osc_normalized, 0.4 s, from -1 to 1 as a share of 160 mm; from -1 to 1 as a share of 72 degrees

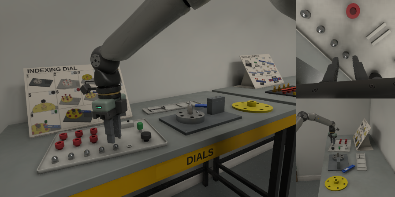R 485 -452 48, 0 0 -100, -71 -70 0, 29. Camera 587 10 260, -42 -88 -22, -89 44 -6

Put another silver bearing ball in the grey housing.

[-0.003, -0.001, -0.152, 0.000, 0.000, 0.000, 0.47]
